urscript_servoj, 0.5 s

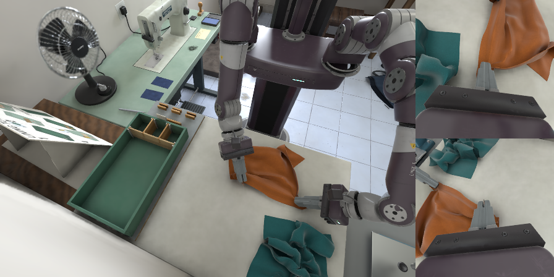R joints -12 31 37 91 -40 -30 -161, 553 -7 46, 58 45 -68, 61 -79 -1, 2. L joints 17 56 26 52 -134 -68 -133, 551 182 20, 1 -70 -72, -100 -2 1, 0. Torso joints 691. Base. Camera 814 15 657, -49 -25 -84, -39 92 -4
servoj([-0.2180, 0.5460, 0.6411, 1.5881, -0.6953, -0.5164, -2.8182]) # right
rq_move(249) # right
servoj([0.2951, 0.9853, 0.4587, 0.9154, -2.3328, -1.1888, -2.3143]) # left
rq_move(255) # left
set_torso([0.691])
set_base([0.000, 0.000, 0.0000])

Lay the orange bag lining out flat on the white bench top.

servoj([-0.1949, 0.5928, 0.6490, 1.5534, -0.7074, -0.5356, -2.8297]) # right
rq_move(230) # right
servoj([0.2931, 0.9914, 0.4598, 0.9122, -2.3382, -1.1754, -2.3136]) # left
rq_move(247) # left
